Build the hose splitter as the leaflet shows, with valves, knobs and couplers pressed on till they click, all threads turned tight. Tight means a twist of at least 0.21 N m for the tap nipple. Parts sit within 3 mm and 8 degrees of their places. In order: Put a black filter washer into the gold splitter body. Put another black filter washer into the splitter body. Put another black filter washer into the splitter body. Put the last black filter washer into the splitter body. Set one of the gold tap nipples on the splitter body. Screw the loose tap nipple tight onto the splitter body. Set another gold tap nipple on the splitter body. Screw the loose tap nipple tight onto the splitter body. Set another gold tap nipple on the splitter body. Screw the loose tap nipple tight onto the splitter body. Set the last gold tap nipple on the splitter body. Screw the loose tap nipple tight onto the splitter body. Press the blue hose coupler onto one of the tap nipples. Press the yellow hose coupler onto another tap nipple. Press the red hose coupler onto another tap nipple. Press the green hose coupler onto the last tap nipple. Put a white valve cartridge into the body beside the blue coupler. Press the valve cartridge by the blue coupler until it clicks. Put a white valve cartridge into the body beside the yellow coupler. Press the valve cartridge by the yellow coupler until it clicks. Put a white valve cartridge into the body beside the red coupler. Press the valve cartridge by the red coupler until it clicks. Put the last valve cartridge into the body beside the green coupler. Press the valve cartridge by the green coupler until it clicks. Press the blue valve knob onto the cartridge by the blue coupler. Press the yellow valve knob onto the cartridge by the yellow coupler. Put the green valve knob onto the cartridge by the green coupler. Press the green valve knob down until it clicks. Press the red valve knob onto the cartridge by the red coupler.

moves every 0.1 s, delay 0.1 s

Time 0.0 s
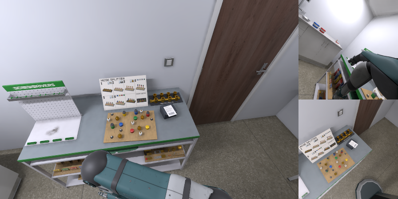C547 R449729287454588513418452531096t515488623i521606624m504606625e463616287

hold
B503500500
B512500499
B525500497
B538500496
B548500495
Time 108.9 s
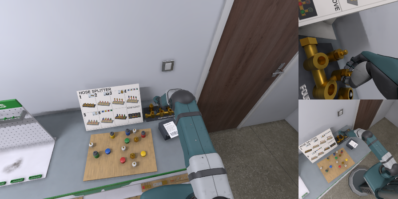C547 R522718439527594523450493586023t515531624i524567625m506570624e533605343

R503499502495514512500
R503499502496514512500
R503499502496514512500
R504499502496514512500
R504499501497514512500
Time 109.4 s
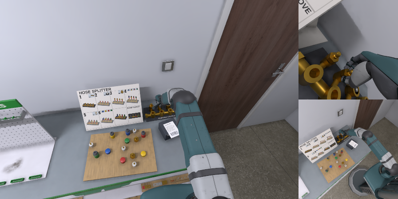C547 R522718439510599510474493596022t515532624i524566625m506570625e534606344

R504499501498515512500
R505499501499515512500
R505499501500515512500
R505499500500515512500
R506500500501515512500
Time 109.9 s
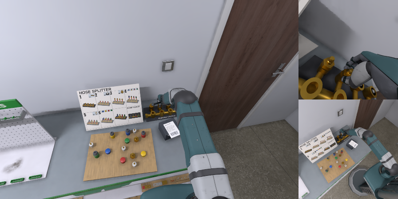C547 R522718439492599507500493600022t513532623i524566625m506571625e536606344

R506500500501515512500
R507500499502515513500
R507500499503515513500t509537481m499478492
R508500499503514513500
R508500498504514513500
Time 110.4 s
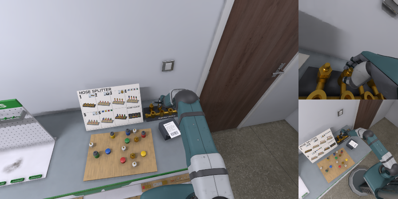C547 R522717439472595515528493596021t510532623i525565625m508572625e537605344

R508501498505514514500t512537481m498477491
R509501497506514515500
R509501497507514515500
R509502497508513515500t514536481
R509502496507511513500
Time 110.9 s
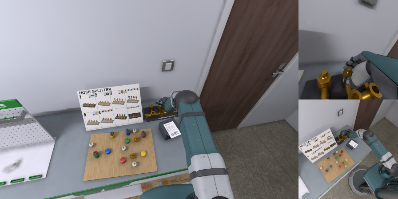C547 R522717439457585531548492587021t509533623i525565625m508573625e538606344

R509503497505508510500
R508504498504507508500t509536482m497477491
R509504498504506508500
R509503498503504505500
hold
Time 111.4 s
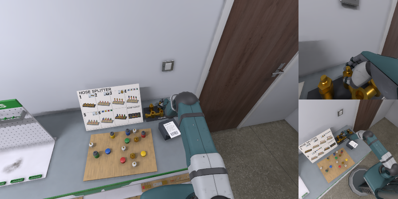C547 R521717439448573544558492581019t508534622i524562624m507574626e538608344

R509503498500502501500
hold
Rt510527488i498490496m499481493
Rt503510497i499496499m500493498
Rt500499500i500501500m500501500
Rt500497500i500503500m499503500
Rt500495500i500506500m499505500
Rt504488501i500511501m499506499
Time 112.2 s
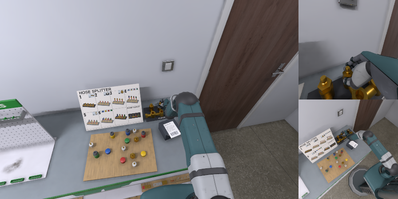C547 R522717439448572545559492580023t508531622i525563624m507576626e538609344

Rt506487501i500512501m500501499
Rt506492501i499512501m500495499
R501501500t504498501i499503501m500494500
R500500500i499498501
Rm500498500
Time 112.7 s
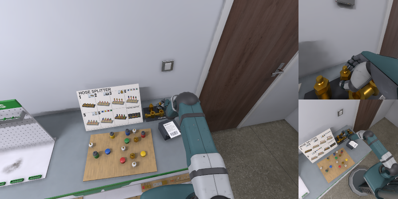C547 R523718439448572546560493580043t514519624i524578625m507576625e538609344

hold
R501500500
hold
hold
hold
R501501500
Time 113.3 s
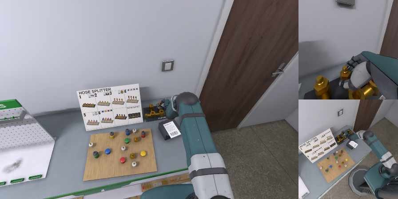C547 R523718439448572546560493580040t515520624i524574626m507574625e538609344

hold
hold
hold
R499499500496496494500
R499499501492492489500
R499498502491490487500
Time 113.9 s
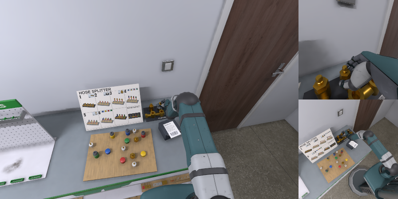C547 R523718439450575543558492581040t515520624i524574626m507574625e538609344

R499498503492490487500
R499498502493489487500
R498498502493489487500
R498498501494488487500
R498498502496488488500
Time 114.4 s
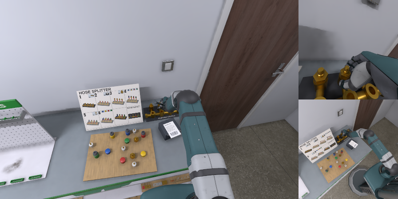C547 R523718439463590523540493591040t515520624i524574626m507574625e538606344

R498499501496488488500
R498499501497488489500
R498499501497488489500
R498500501498488489500
R498500500499487489500
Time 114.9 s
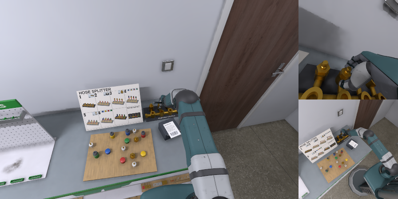C547 R523718439480597511518493598040t515520624i524574626m507574625e537606344

R499500500499487489500
R499500500500487489500
R498500500500487489500
R498500500501487490500
R498500500501487490500
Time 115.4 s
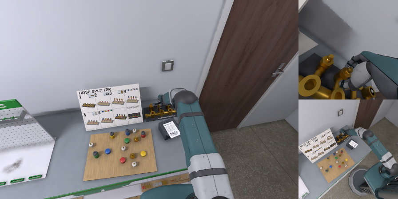C547 R523718439498600507493493600040t515520624i524574626m507574625e536606344

R498500499502487490500
R498500499502487490500
R499500499503487490500
R499500499504487489500
R498501498504487489500
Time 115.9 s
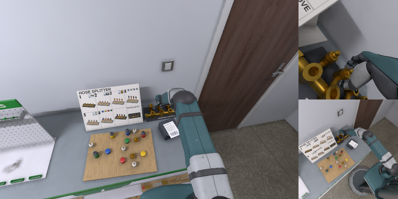C547 R523718439514598512469493595040t515520624i524574626m507574625e534606344

R498501498505488490500
R499501498506488490500
R499500498506488490500
R499500499503492493500
hold
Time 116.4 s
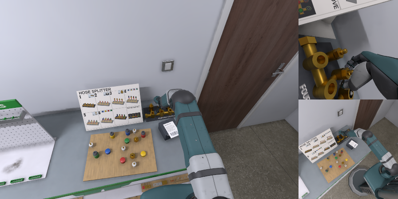C547 R523718439529592526447493585040t515520624i524574626m507575626e533605343

R500500500500500500500m500498499
hold
Rt500504500i500494499
Ri500494500m500499500
Rt500504500i500494500m499500500
